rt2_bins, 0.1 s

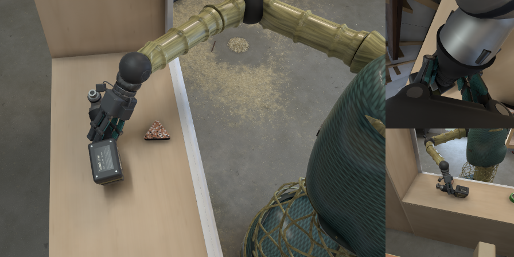R 707 367 832, 9 60 -79, -28 -75 -60, 44. Camera 144 818 1846, 30 -51 -81, -82 -57 5

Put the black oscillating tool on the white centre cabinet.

0 128 128 124 133 138 136 178
